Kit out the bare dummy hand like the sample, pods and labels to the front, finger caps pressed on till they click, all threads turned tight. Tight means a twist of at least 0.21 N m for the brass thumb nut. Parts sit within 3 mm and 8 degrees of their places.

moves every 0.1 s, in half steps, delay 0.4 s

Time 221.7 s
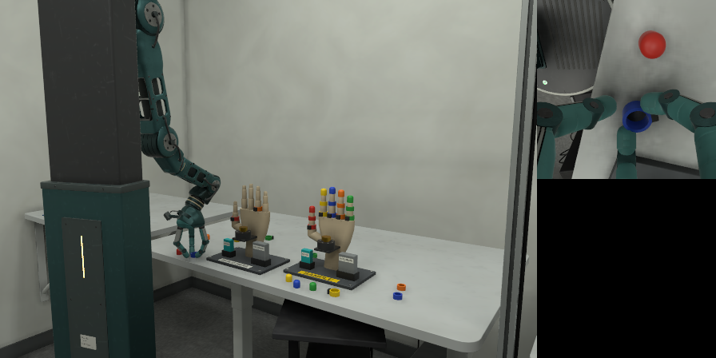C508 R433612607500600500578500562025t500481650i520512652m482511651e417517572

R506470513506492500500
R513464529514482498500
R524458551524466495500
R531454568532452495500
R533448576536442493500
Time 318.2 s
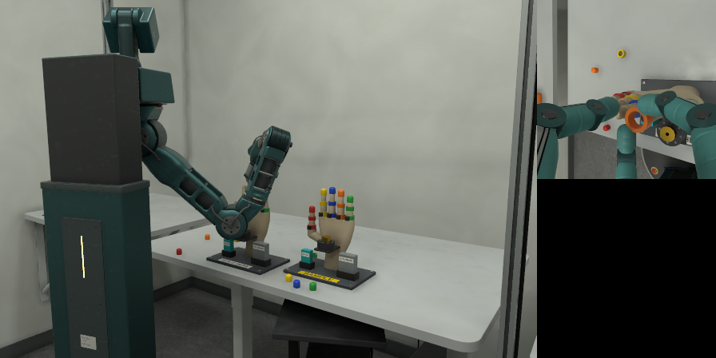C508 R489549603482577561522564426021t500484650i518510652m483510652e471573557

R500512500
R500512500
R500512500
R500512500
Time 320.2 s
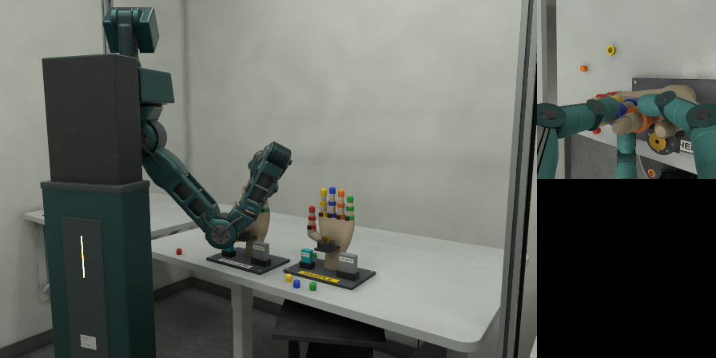C508 R489560603482577561521563426021t500484650i518510652m483510652e464580557

Rt500499500i495497498m505497498
Rt500496501i499499499m501499499
Rt500493502i503502500m497502500
Rt500493502i504502501m496502501
Rm496502501
Rm498501500
hold
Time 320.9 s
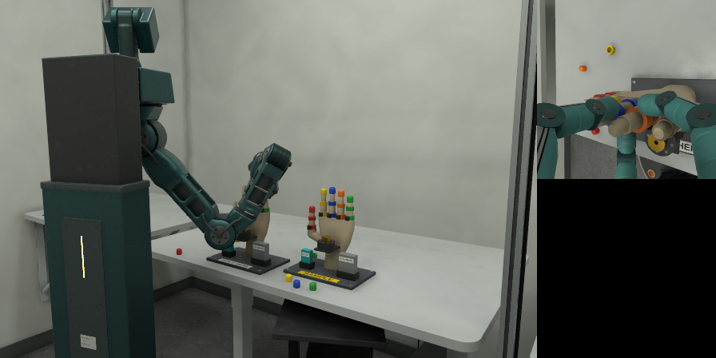C508 R489561603482577561521563426023t500482651i518510652m482510652e464581557

R500500500
hold
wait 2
R500492500
R500482500e500482500
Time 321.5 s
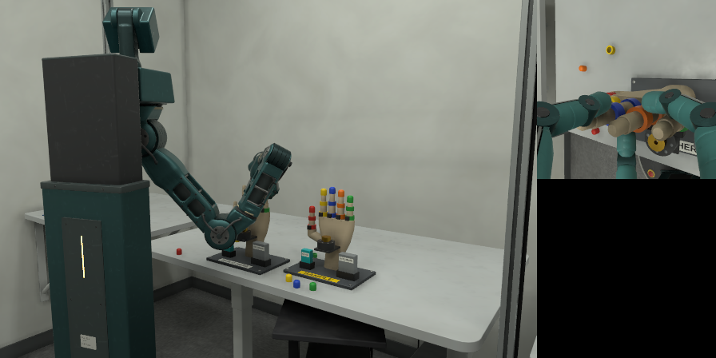C508 R489561603482577561521563426033t500475653i522512653m478513652e464581557

R500468500e498468501
R500458500e498456501
R500448500e504452499
R500444500e506450500
R500450500e504454499
R500456500e500458500
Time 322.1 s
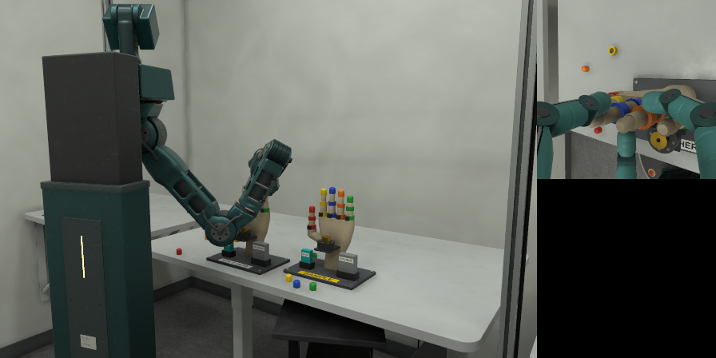C508 R489557603482577561521563426033t500475653i522512653m478513652e464577557

R500458500e500458500
R498460501e498458501
R498458501e498458501
R500456500e498456501
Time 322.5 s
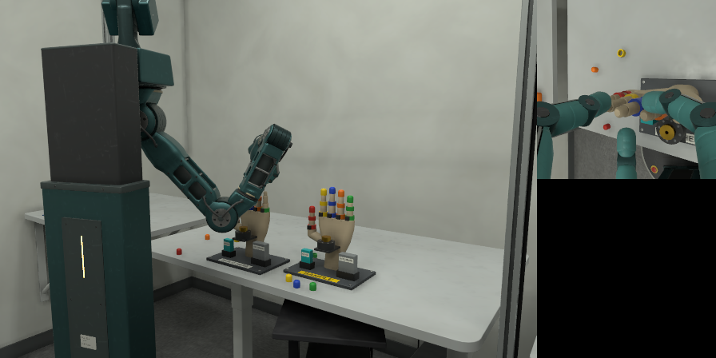C508 R489547603482577561522563426033t500475653i522512653m478513652e465567557

R500452500e502454499
R500458500e500458500
R500460500e498460501
R500458500e500458500
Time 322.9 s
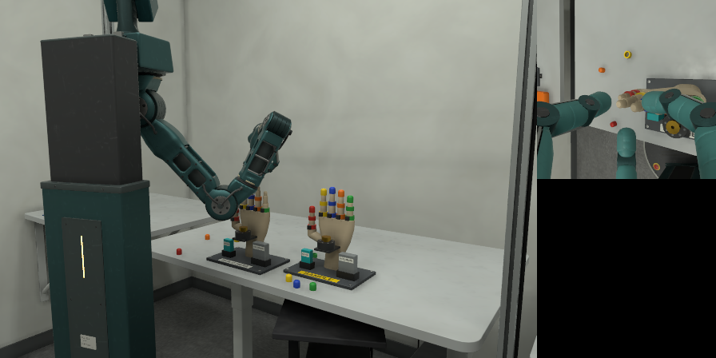C508 R489538603482577561521563426033t500475653i522512653m478513652e465558557

R500456500e500458500
R500460500e498458501
R500462500e496460499
R500468500e492462500
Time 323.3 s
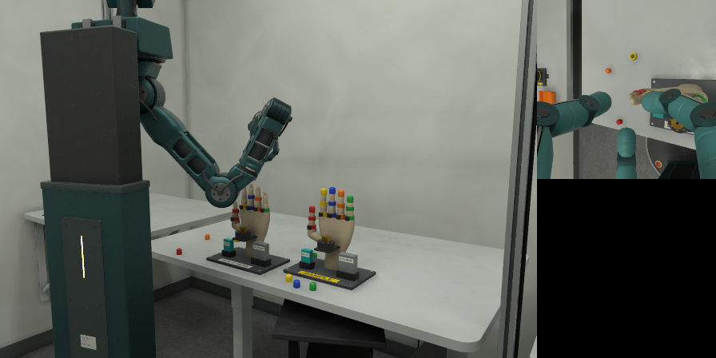C508 R489529603482577561521563426033t500475653i522512653m478513652e465549557

R500476500e494472500
hold
hold
hold
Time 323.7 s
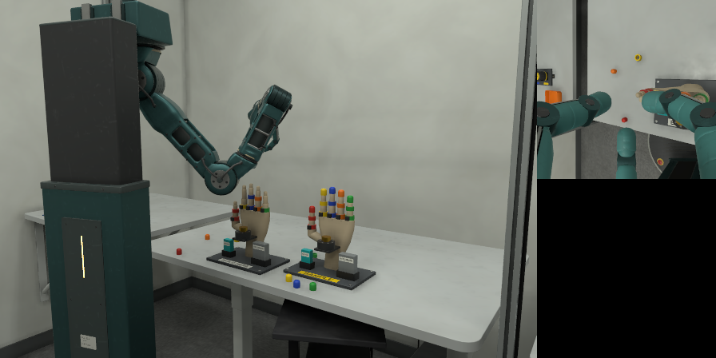C508 R489520603482577561521563426033t500475653i522512653m478513652e465541557

hold
hold
R507508502499504504500
R518520503498510509500
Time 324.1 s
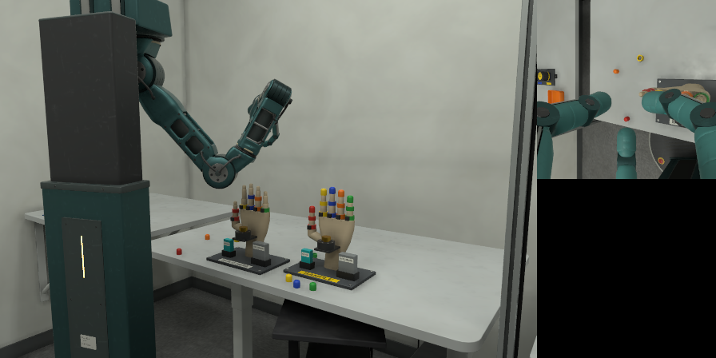C508 R489518603482577561521563426033t500475653i522512653m478513652e464537557

R533542507495520518500
R545560510492528523500
R556582512487534527500
R563596515481536529500
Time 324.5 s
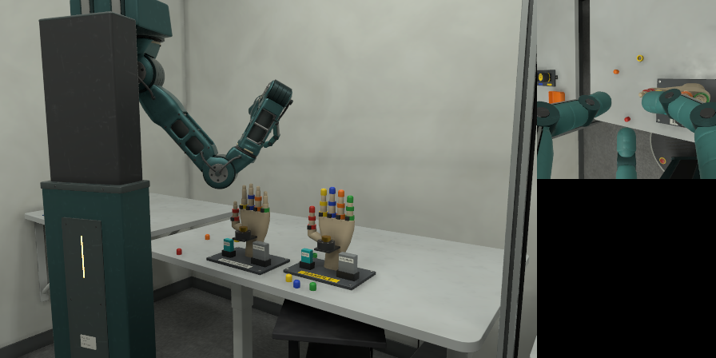C508 R490519603482577561519564425033t500475653i522512653m478513652e464537557

R565606516477536528500
R566610518473536523500
R565610520470534517500
R565608520464532513500
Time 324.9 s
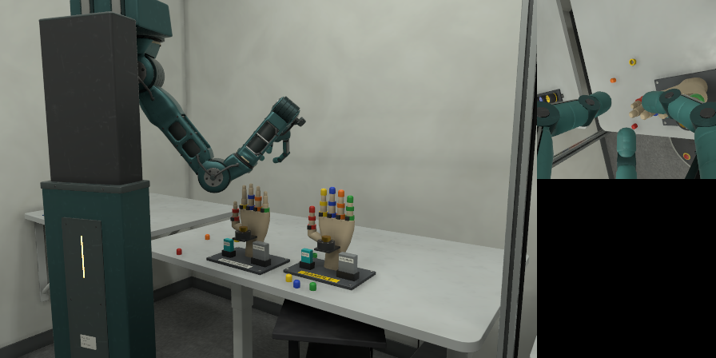C508 R500533605480578559493559420033t500475653i522512653m478513652e460540558

R562608519458528506500
R560610520454524501500
R560612513455522495500
R561610507457520490500
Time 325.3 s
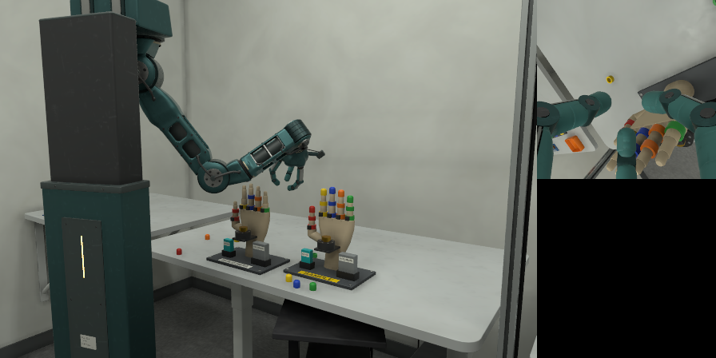C508 R513555609479585548464539415033t500475653i522512653m478513652e458541562

R558604497461516482500
R553598490466512479500
R543584485475508480500
R531566486483504484500t500497500i502501500m498501501
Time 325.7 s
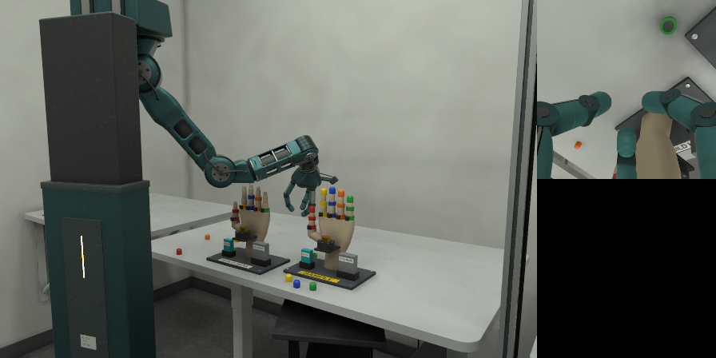C508 R525579611484596523450512414033t500475653i522512653m478513652e461538569

R517546493490502488500
R508530498m498501500
R502514499
hold
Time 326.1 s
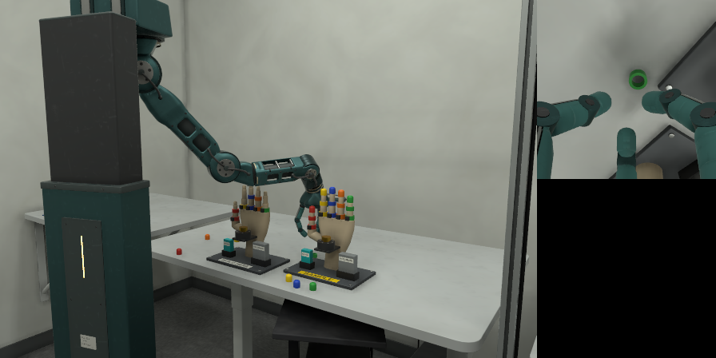C508 R535598608496600503444500417033t500475653i522513653m478513652e464536575

hold
hold
R500510500
R499522502
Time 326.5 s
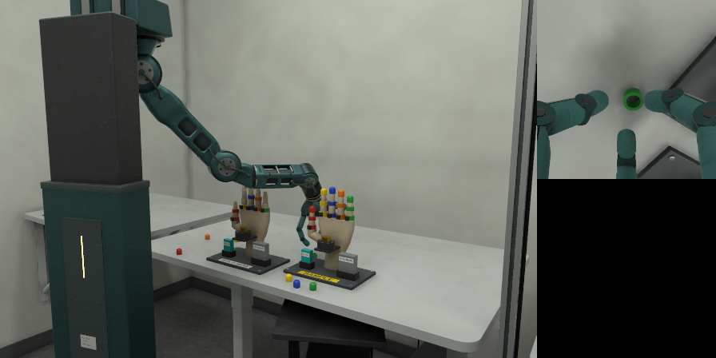C508 R537603608500600500444500417038t500472653i523514653m476514652e464535575

R499532502498500501500
R501536502
R500532500
R500520500
R500508500
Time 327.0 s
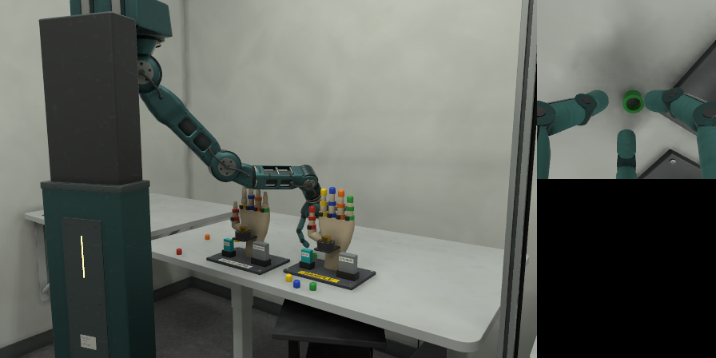C508 R537605608500600500444500417038t500472653i523514653m476514652e464535576

hold
hold
Rt500503500i497498500m502499500
Rt500506500i495497500m504498500
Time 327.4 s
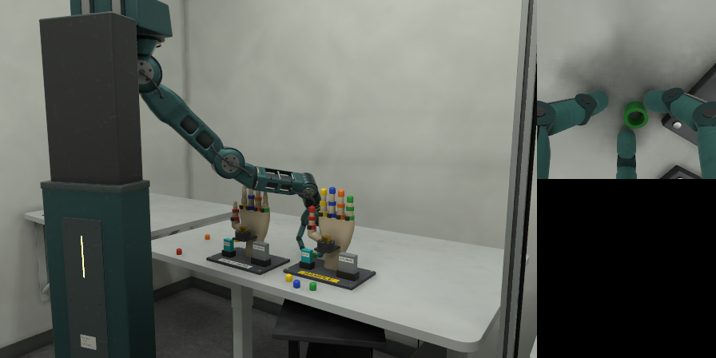C508 R537612608500600499444499417038t500472653i523514653m476514652e467533577

Ri495497500m504498500
Rt500506500i495497500m504498500
Rm504498500
Rt500502499i496498498m503498499
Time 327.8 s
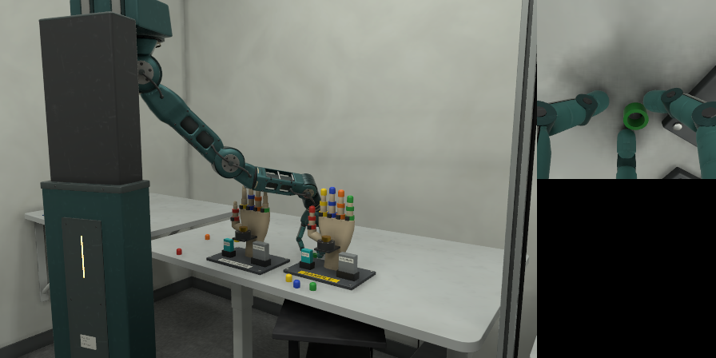C508 R537612608500600499444499417035t500474653i522513653m477513652e467533577

Rt500504498i493496496m507496497
Rt500501500i499499499m504498499
Rt500499501m504498500
Rm504497500
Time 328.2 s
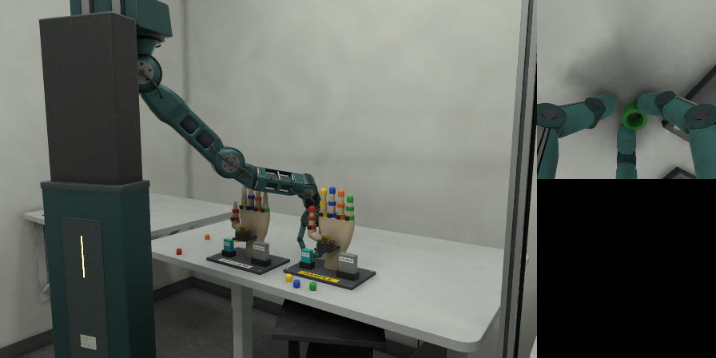C508 R537612608500600499444499417025t500481653i518510653m480511653e467533577

Ri498499499m505497499
Ri497498499
hold
Ri496498499
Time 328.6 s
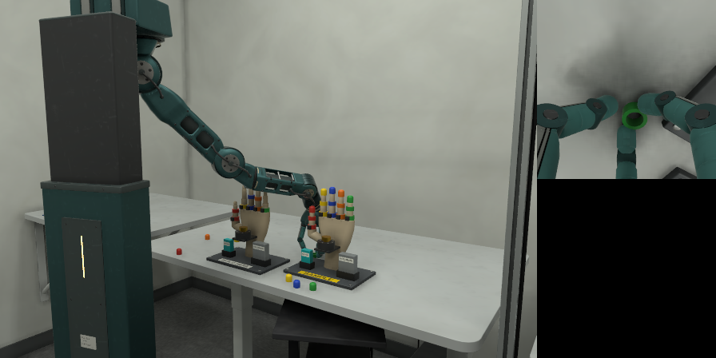C508 R537612608500600499444499417024t500482652i518510653m481511653e467533577

R500492500i495497499m505497498e500490500
R500478500e500476500
R500460500i494497498e498464501
R500448500e496462499
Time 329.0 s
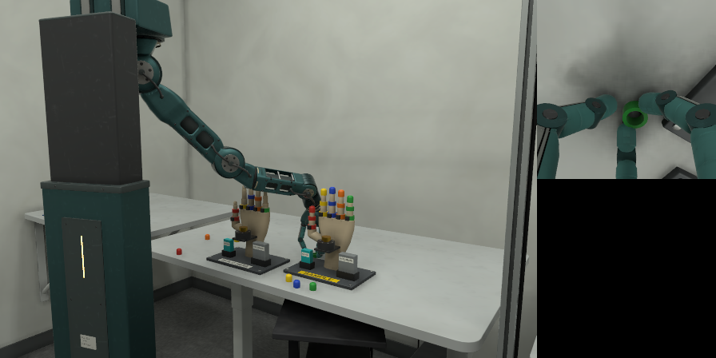C508 R537612608500600499444499417024t500481653i519511653m482510653e467533577

R500448500i494496497e494462500
R498456501i493496497m505497497e498462499
R500460500e498460501
R500460500i493496497m506497497e500458500
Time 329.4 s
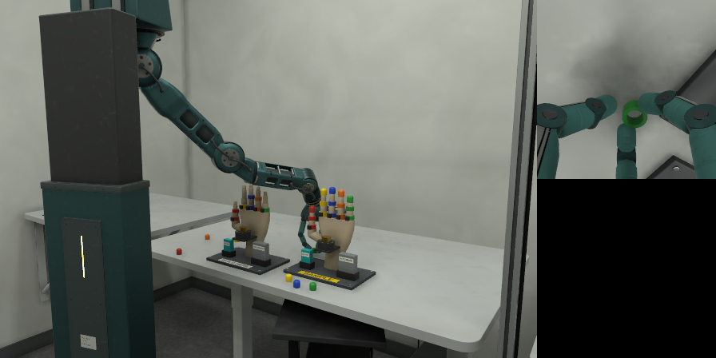C508 R537606608500600500444500417023t500481653i519511654m483510653e467529576

R500460500e500458500
R500458500i493496496e500458500
R500460500i492496496m506496497e500458500
R500466500e502456501
